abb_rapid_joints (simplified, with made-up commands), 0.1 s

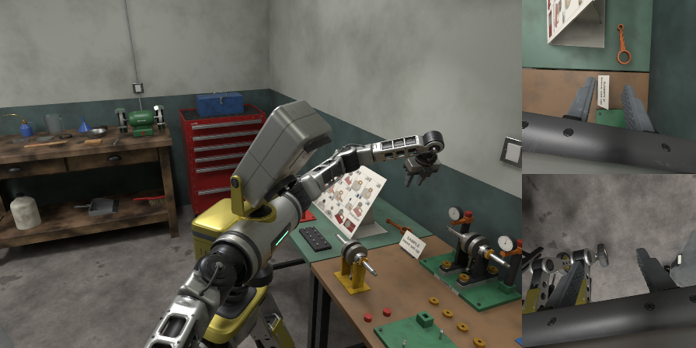R joints 65 80 -65 127 -93 92 -134, 331 -320 131, 0 0 -100, 0 -100 0, 70. L joints 123 73 -107 67 -113 115 109, 364 635 300, -22 37 -90, 81 59 4, 36. Torso joints 376. Base. Camera 441 -695 850, -45 81 -39, 88 48 -2
T_ROB_R: MoveAbsJ [64.7,80.4,-64.9,127.0,-93.1,92.4,-134.3], v10, fine, tool0;
T_ROB_R: g_MoveTo 70.0;
T_ROB_L: MoveAbsJ [123.4,73.5,-107.1,66.7,-113.3,115.4,109.2], v10, fine, tool0;
T_ROB_L: g_MoveTo 36.3;
Set_torso [376.2];
Set_base [0.0,0.0,0.0];

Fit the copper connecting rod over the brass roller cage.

T_ROB_R: MoveAbsJ [64.6,80.5,-64.9,127.1,-93.2,92.3,-134.3], v300, fine, tool0;
T_ROB_L: MoveAbsJ [123.4,73.5,-107.1,66.8,-113.3,115.4,109.3], v150, fine, tool0;
Set_base [40.3,0.8,2.4];
